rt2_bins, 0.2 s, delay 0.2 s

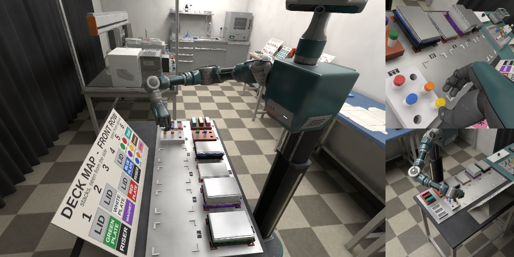R 478 -309 96, -1 0 -100, -25 97 0, 25, tips 15 27 124, 24 67 126, 6 66 125, -10 40 66, -22 39 60. Base. Camera 595 481 613, -27 -79 -55, -96 29 5

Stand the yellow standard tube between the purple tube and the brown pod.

0 129 128 120 128 126 128 188 128 128 128 128 128 128 128 128 128 128 128 128 128 128 128 128 128 128
